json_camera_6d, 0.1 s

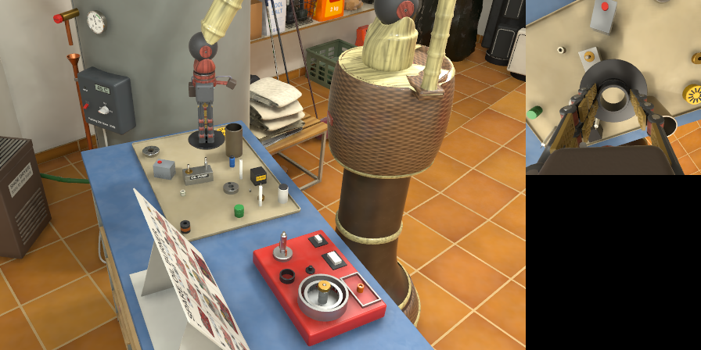R -176 -136 1663, -3 82 58, -8 -58 81, 53. Base. Camera 997, 2 -82 -57
{"arm": {"position": [-0.176, -0.136, 1.663], "rotation": [-0.996, 0.024, -0.084, -0.083, -0.576, 0.813], "gripper": 0.053}, "base": [0.000, 0.000, 0.000]}

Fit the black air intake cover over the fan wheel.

{"arm": {"position": [-0.150, -0.115, 1.618], "rotation": [-0.996, 0.028, -0.082, -0.083, -0.570, 0.817], "gripper": 0.044}, "base": [0.000, 0.000, 0.000]}
